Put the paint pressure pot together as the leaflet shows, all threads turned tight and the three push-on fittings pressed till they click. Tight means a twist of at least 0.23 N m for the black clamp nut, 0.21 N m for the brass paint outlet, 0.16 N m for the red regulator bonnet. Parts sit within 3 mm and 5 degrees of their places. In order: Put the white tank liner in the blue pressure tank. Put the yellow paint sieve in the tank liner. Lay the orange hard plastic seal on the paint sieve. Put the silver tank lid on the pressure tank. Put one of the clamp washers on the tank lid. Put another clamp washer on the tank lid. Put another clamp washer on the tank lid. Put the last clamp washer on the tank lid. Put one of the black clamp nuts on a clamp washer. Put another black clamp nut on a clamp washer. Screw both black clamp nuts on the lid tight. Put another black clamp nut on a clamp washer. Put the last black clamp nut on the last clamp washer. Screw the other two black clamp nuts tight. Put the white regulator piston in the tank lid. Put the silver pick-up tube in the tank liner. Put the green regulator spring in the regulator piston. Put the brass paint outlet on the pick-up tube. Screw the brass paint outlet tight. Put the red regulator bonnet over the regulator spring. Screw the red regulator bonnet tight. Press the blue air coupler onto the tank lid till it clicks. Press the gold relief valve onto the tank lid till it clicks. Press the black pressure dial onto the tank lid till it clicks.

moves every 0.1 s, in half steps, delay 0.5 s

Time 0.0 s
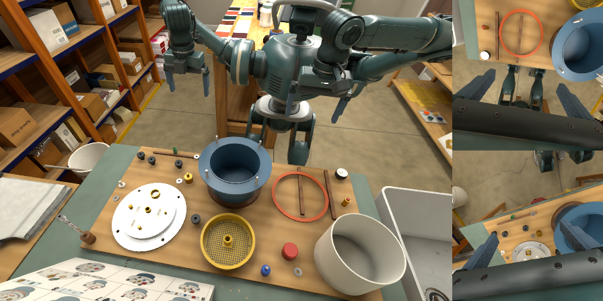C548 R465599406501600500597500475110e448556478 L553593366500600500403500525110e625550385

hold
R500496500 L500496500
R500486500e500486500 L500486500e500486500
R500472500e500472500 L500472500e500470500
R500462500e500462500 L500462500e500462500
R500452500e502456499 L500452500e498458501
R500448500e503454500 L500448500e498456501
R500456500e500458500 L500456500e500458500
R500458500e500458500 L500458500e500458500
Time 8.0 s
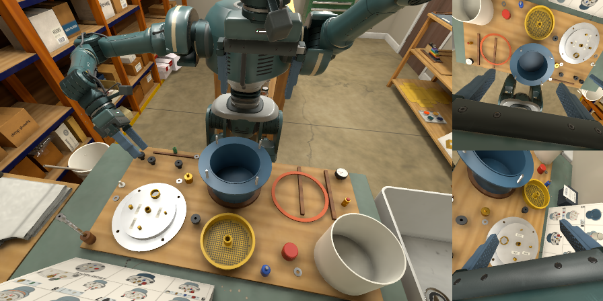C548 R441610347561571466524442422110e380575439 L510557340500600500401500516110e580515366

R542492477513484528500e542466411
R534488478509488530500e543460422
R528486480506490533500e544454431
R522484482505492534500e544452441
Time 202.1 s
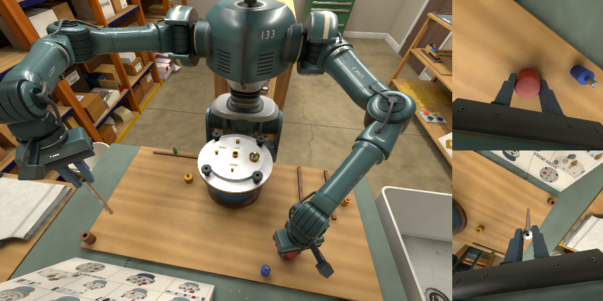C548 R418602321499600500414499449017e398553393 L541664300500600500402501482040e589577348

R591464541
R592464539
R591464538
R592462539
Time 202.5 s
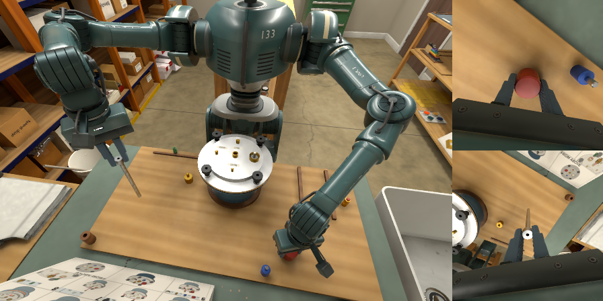C548 R438594330499600500414499449017e398547394 L541664300500600500402501482040e589577348

R591462541
R592464542
R591466541e550462481
R591466541e556458485
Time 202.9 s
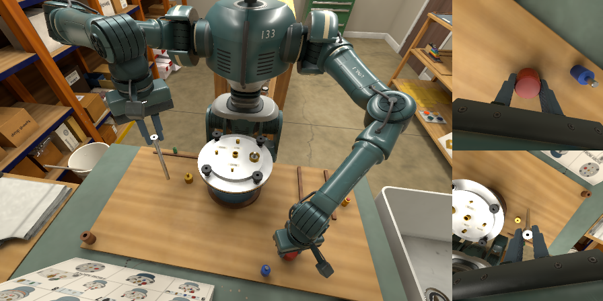C548 R458586339499600500414499449017e403542391 L541664300500600500402501482040e589577348

R590470539
R588480540499500498500
R575504532
R555528525
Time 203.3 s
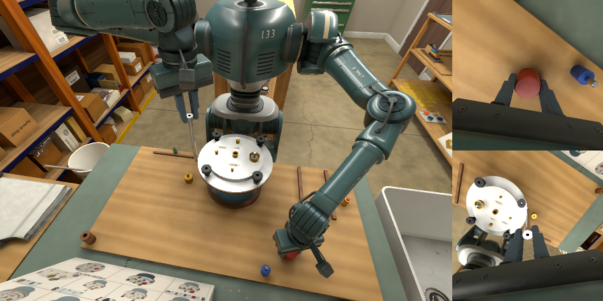C548 R479578349499600500414500450017e412535386 L541664300501600500402501482040e589577348

R531538512
R512534503
R501520502
hold
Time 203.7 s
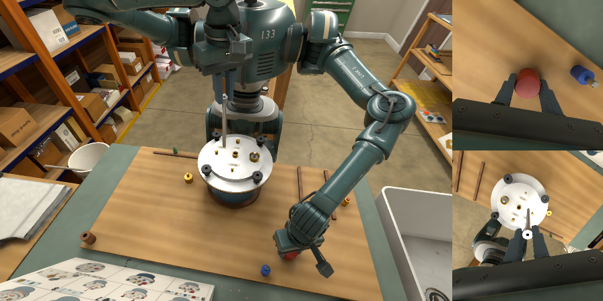C548 R498573358499600499414499450017e426527383 L541664300500600500402501482040e589577348

hold
hold
R500502500
R500506500
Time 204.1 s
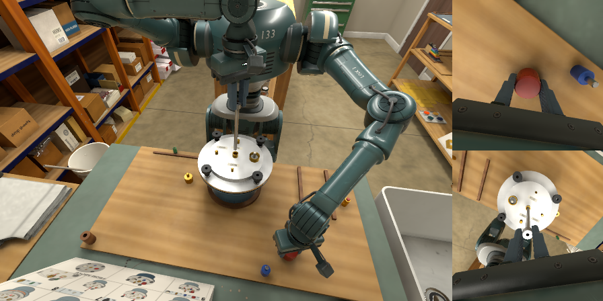C548 R504580360500600500414500450017e431528380 L541664300500600500402501482040e589577348

R498508501
R498508501502498499500
R498508501
R500510500
R500510500
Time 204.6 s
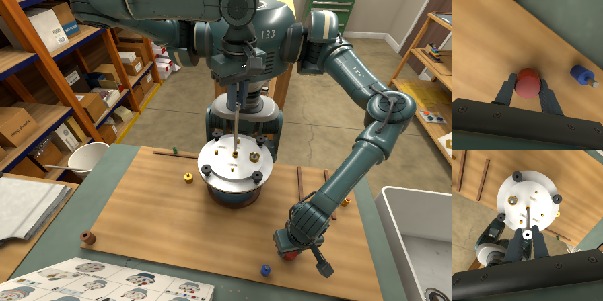C548 R504581360500600500414500450017e431528379 L541664300500600500402501482040e589577348

R500510500
R499510498
R499510498
R500510500
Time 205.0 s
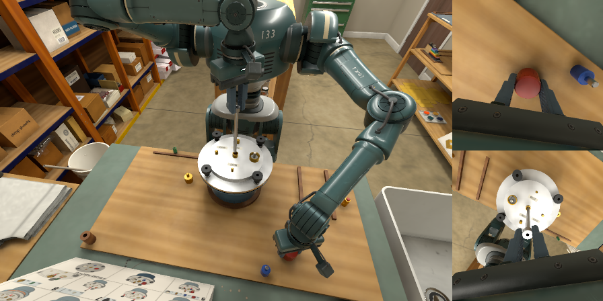C548 R503583361500600500414500449017e430529379 L541664300500600500402501482040e589577348

R500510500
R500510500
R500510500
R500510500
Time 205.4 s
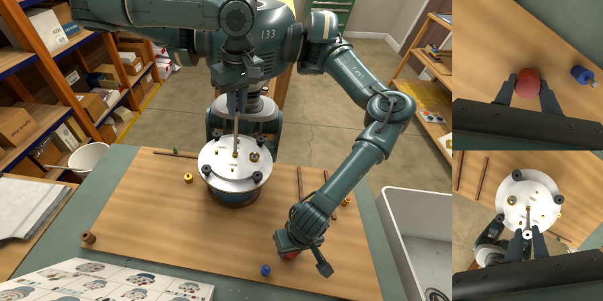C548 R503586360500600500414500449017e430530378 L541664300500600500402500482040e589577348

R500510500
R500510500
R500510500
R500510500
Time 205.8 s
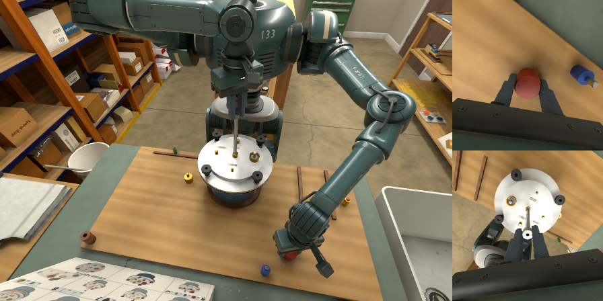C548 R503588360500600500414500449017e430531378 L541664300500600500402501482040e589577348

R500510500
R501508502
hold
hold
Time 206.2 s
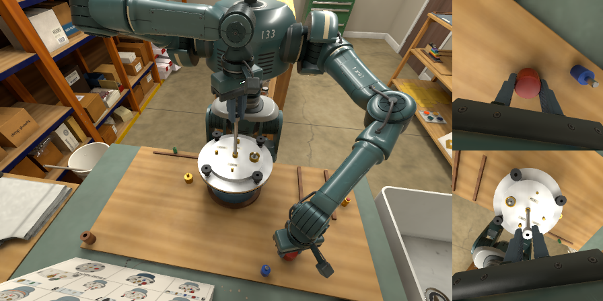C548 R503590360500600500414500449017e430532377 L541664300500600500402501482040e589577348

hold
R500508500
R499518498
R500532500499500498500
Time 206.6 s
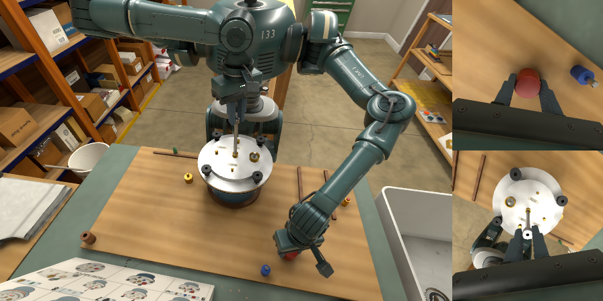C548 R503592361500600500414500449017e430533377 L541664300500600500402501482040e589577348

R500542500
R499550498
R500554500
R502554499
R502554499e506516491
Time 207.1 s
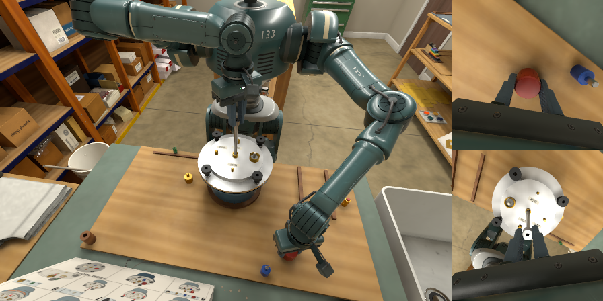C548 R503594360500600500414500449017e429534376 L541664300500600500402500482040e589577348

R500552500500502500500
R500550500
R499544498
R499536498
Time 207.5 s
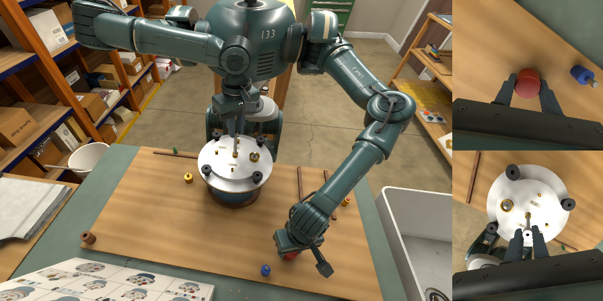C548 R503605360501600500414501449017e429539374 L541664300500600500402501482040e589577348

R500524500
R500516500
R500510500
R500506500
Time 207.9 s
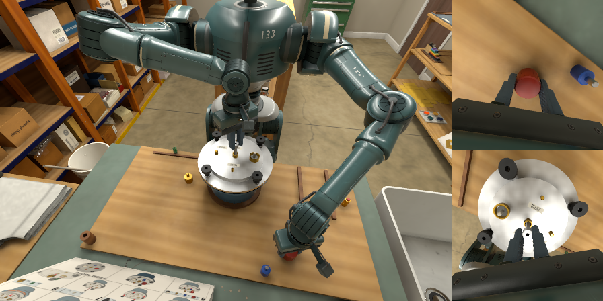C548 R503617360501600500414501449017e430543372 L541664300500600500402500482040e589577348

hold
hold
R500500500
hold
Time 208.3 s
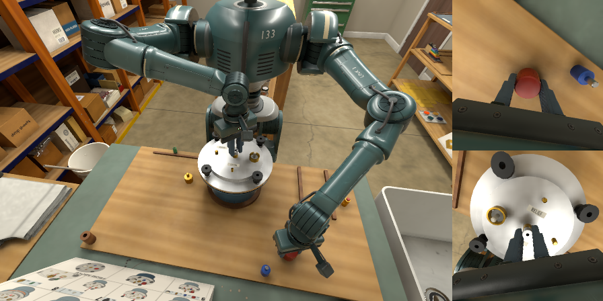C548 R503623360501600500414501449017e431546371 L541664300500600500402501482040e589577348

hold
hold
R500500500500500500511
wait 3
R500496500500500500508
R498488501
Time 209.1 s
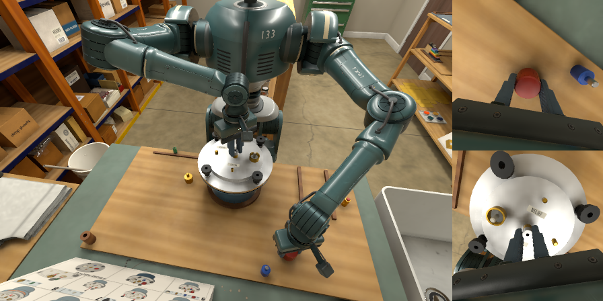C548 R503623360501600500414501449017e431546371 L541664300500600500402501482040e589577348

R490478503500504500500
R471464508502512499500
R450464516503518498500
R426486524504522499500
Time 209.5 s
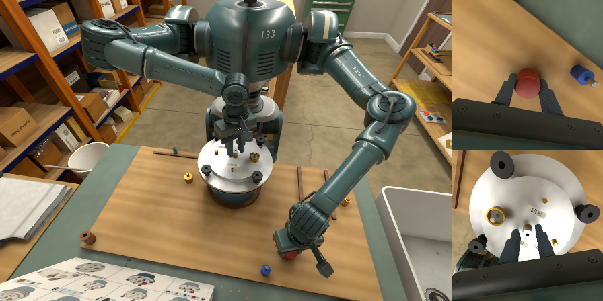C548 R503623360501600500414501449032e431546371 L541664300500600500402501482040e589577348

R409510528506524501500
R403528533507524500500
R406536538504522499500e420520563
R409540545504520499500e423522570
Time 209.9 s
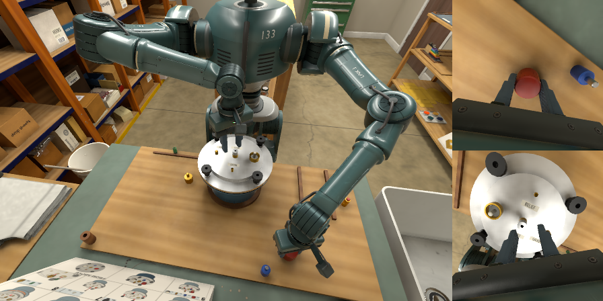C548 R499617361502600500411502455036e427544373 L541664300500600500402500482040e589577348

R413538553506520501500e429524576
R417536560506520501500
R422536566506520501500
R425538571511520502500
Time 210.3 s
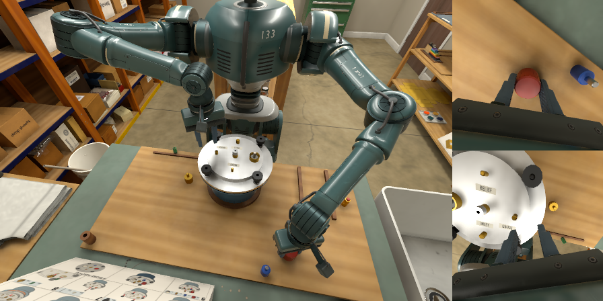C548 R479620368503600504404504472036e409546384 L541664300500600500402500482040e589577348

R429542573516522501500
R437552570516522498500
R450562561514520499500e477554585 Le500502500
R465576545505520504500e488550558 Le500502500
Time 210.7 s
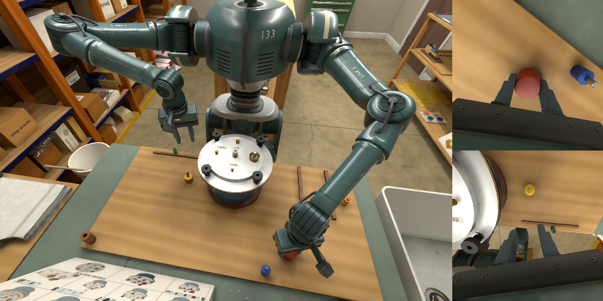C548 R462627378504600506401505485036e393551401 L541664300500600500402500482040e589577348

R480576527495518506500e498534528
R492558513492514506500e501522509
R498536504494508505500e500518503
R500516500
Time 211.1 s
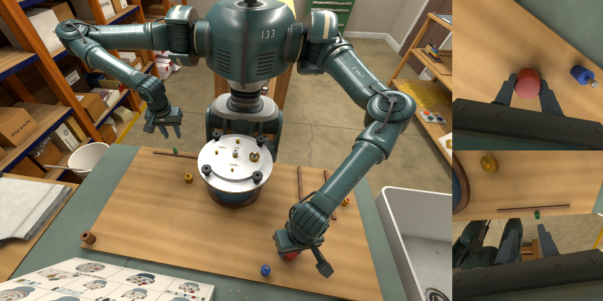C548 R446639396507598516400507504036e382561424 L541664300500600500402500482040e589577348

hold
hold
hold
R502506499498500501489
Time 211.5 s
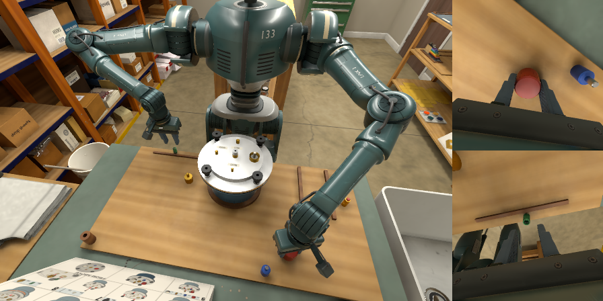C548 R442653401506599514401503516036e380570432 L541664300500600500402500482040e589577348

R503514500496500501500
R504524502492500503500
R503530500491500504500
R502532499486500505500
R498532497485502506500e504522499
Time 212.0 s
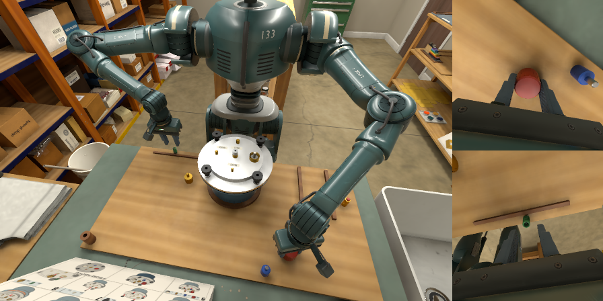C548 R442654401505599513401503516036e380571432 L541664300500600500402501482040e589577348

R499524498491500504500
R500514500497500502500
R500506500498500501500
R500502500
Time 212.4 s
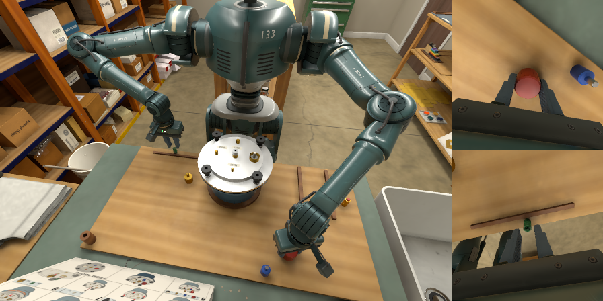C548 R443659401503600508401502516025e381573430 L541664300500600500402500482040e589577348

hold
R500500500500500500486
hold
hold
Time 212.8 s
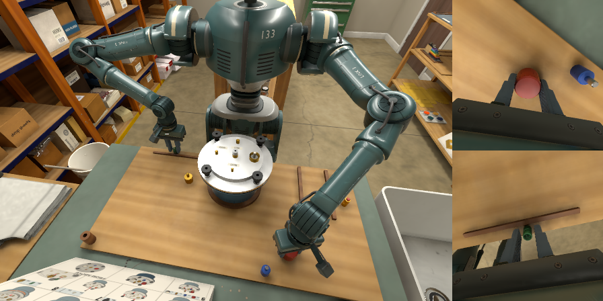C548 R443664401500600500401500517025e381576429 L541664300500600500402500482040e589577348

hold
hold
R500500500500500500496
R500500500500500500505
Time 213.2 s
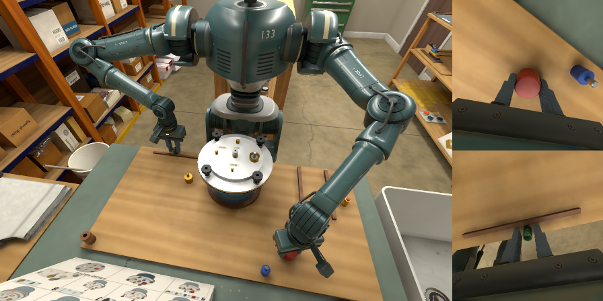C548 R443664401500600500401500517018e381576429 L541664300500600500402501482040e589577348

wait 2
R501486502505500496500
R503470500511500495500
R509444499520500493500
R518420494527500493500
R532410482522500496500
R543412467514500502500
R555422450499500506500e526472403
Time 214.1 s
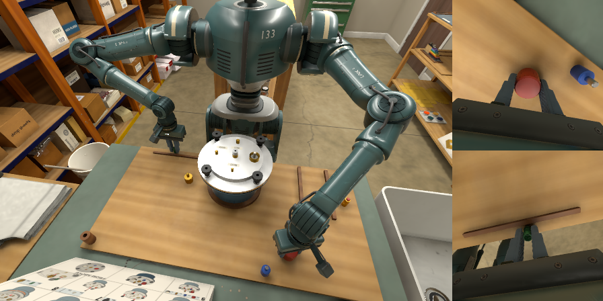C548 R443663401501600501401501517014e381575430 L541664300500600500402501482040e589577348

R564434439484500509500e539468393
R571442434475500506500e546470400
R574448432473500500500e549468413
R577448432482500498500
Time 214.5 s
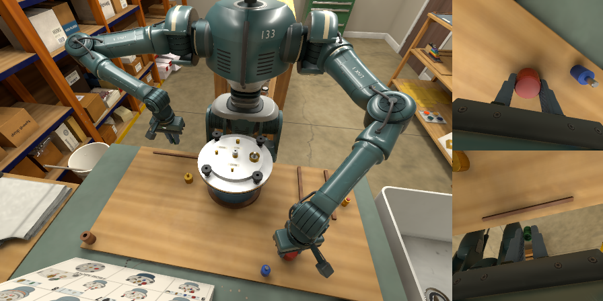C548 R446648399505598517401502517014e381571426 L541664300500600500402501482040e589577348

R579448438
R580448447
R582446453
R587444460
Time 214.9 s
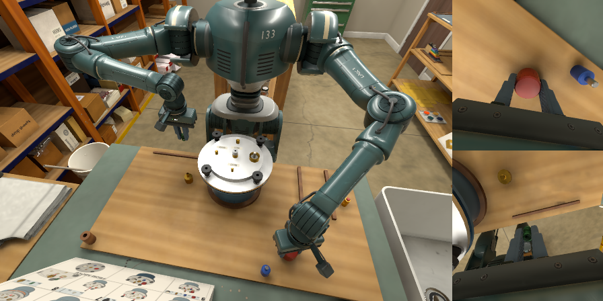C548 R460632387499600508401498517014e389565404 L541664300500600500402500482040e589577348

R589444466
R591442469e586462455
R591446472e588462464
R589460473
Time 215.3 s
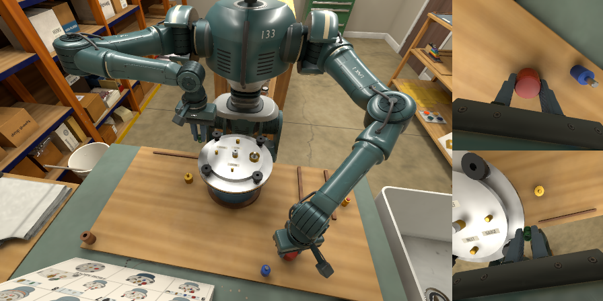C548 R477621373499600500401499517014e404558386 L541664300500600500402500482040e589577348

R586478475
R568512481
R545542487
R521550492
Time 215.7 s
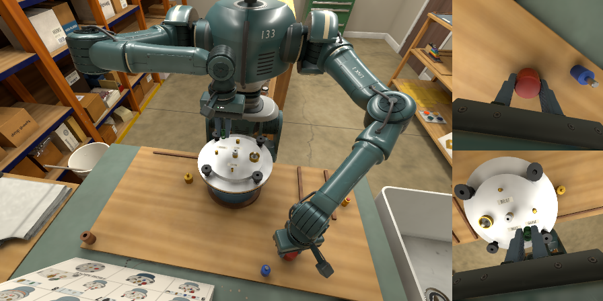C548 R494610366499600500401499517014e422550374 L541664300500600500402501482040e589577348

R506542495
R500524500
hold
hold
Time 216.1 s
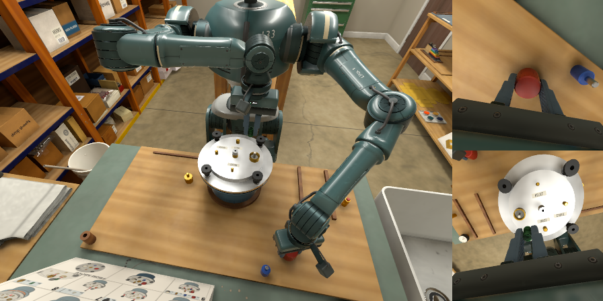C548 R515604361499600500401499517014e440547368 L541664300500600500402500482040e589577348

hold
R499502498
R499504496
R500508493501498502500
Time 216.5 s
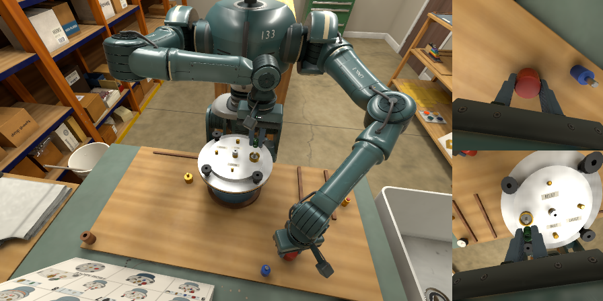C548 R518613360499600500401499517014e443551366 L541664300500600500402501482040e589577348

R500510493
R500510493
R499510496
R500510500
R500510500
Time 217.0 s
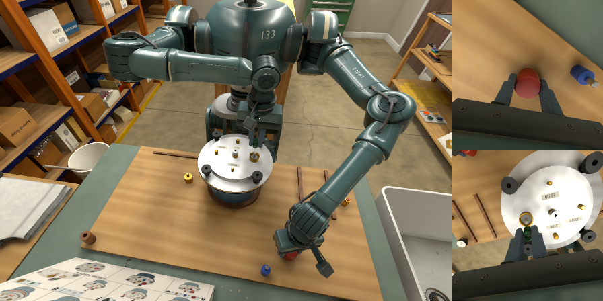C548 R518613359499600500401500517014e443552366 L541664300500600500402500482040e589577348

R500510500
R500510500
R500512500
R500512500
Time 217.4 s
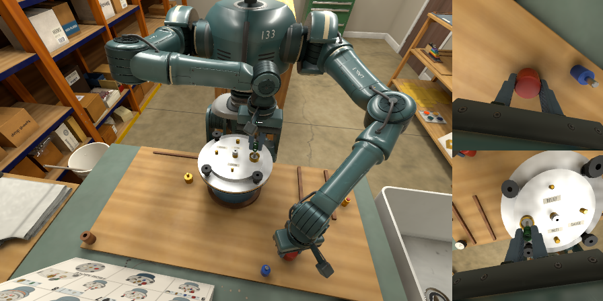C548 R518615358499600500401499516014e444553366 L541664300500600500402500482040e589577348

R500510500
R500510500
R500512500
R500512500
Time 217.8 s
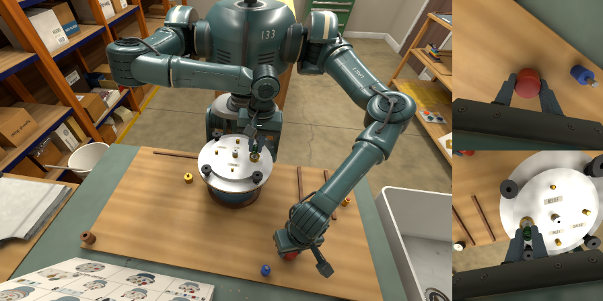C548 R518618358499600500401499516014e444554365 L541664300500600500402501482040e589577348

R500510500
R500510500
R500510500
R500506500
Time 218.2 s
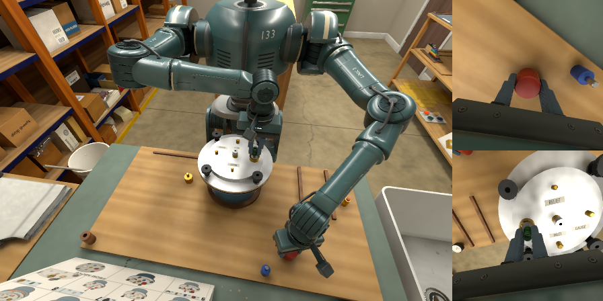C548 R518620358499600500401499516014e444555365 L541664300500600500402501482040e589577348

hold
hold
R500500500500500500511
hold
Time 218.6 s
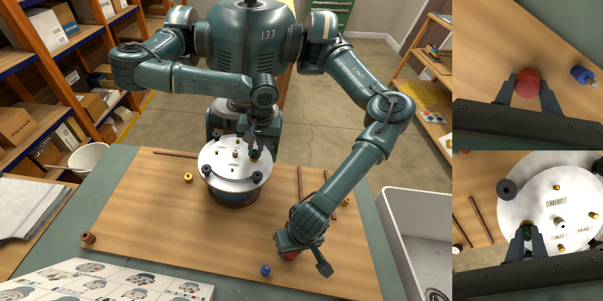C548 R518623358499600500401499516014e444557365 L541664300500600500402501482040e589577348

hold
hold
R500496500
R500486500500502500500
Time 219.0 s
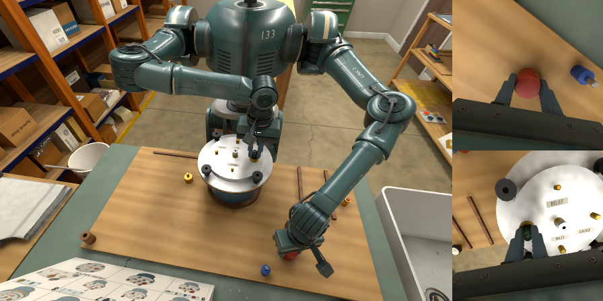C548 R518623358499600500401499516014e444557365 L541664300500600500402501482040e589577348

R488474501500506500525
R467462502502510499500
R444462504500516497500
R417474505500524497500
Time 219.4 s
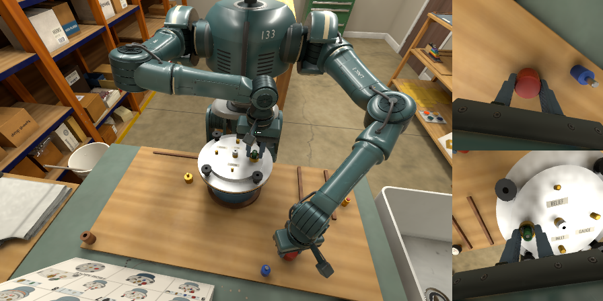C548 R518623358499600500401499516025e444557365 L541664300500600500402501482040e589577348

R400486508503528498500
R393492508503528498500
R390496508503526498500
R390498508503526498500
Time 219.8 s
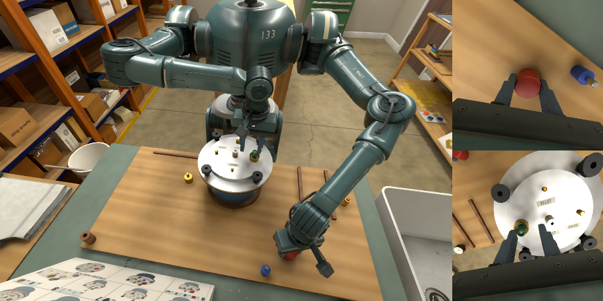C548 R513617358500600500402499522043e440554366 L541664300500600500402500482040e589577348

R393502508503526498500e413504575
R395510509503528498500
R405526509503532498500
R423550509506534498500
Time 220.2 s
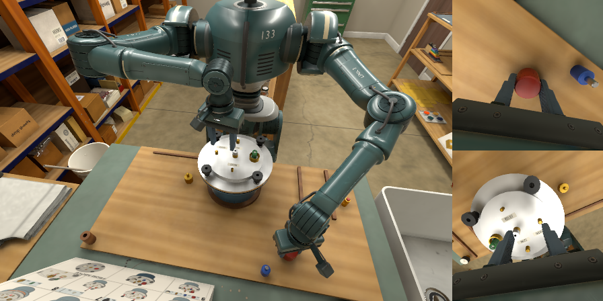C548 R491614359502600502409501541050e420553375 L541664300500600500402500482040e589577348

R446572507506532498500
R473592507504530499500
R495600506503528498500
R505602506503526498500e505536494
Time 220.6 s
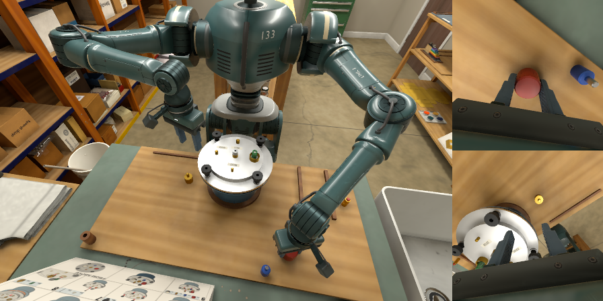C548 R468615361506600503420503560050e399555391 L541664300500600500402500482040e589577348

R508586504502522499500e509530486
R507562503502516499500
R504534502502508499500
R501512502
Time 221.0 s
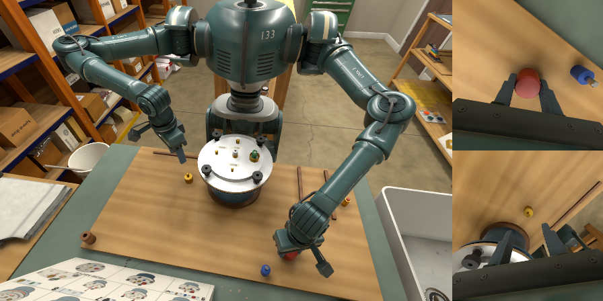C548 R458629363508600505435501576050e391563401 L541664300500600500402501482040e589577348

hold
R502500499
hold
R500502500500500500489
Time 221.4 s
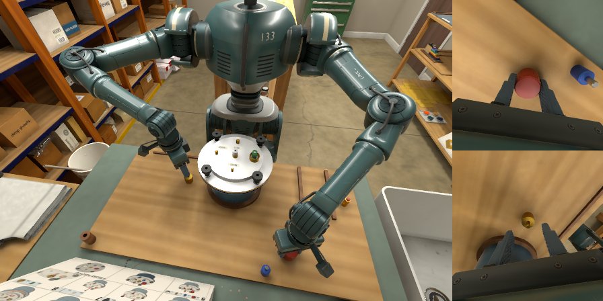C548 R459649364510599506449500586050e392571399 L541664300500600500402500482040e590577348

R501510502
R504520502
R504530502
R504536502
R504536502
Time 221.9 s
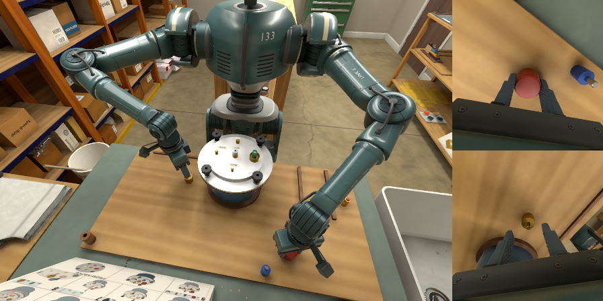C548 R460650364511599506449500586050e393572398 L541664300500600500402501482040e590577348

R504536502501502502500
R504534502
R504528502
R501520502
